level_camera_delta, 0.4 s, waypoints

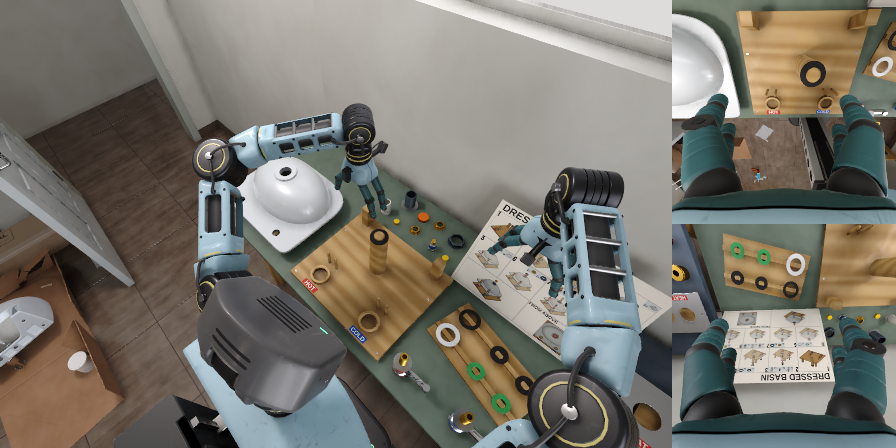R 341 621 329, 0 100 0, -66 0 75, 112, tips 19 -66 131, 19 66 131, -19 66 131, -19 -66 131. L 13 666 567, 0 100 0, 66 0 -75, 112, tips 19 66 131, 19 -66 131, -19 -66 131, -19 66 131. Base. Camera 1013, -6 81 58, 100 7 0

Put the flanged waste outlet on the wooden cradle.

R499499500500500500500 L499500500 B589538501
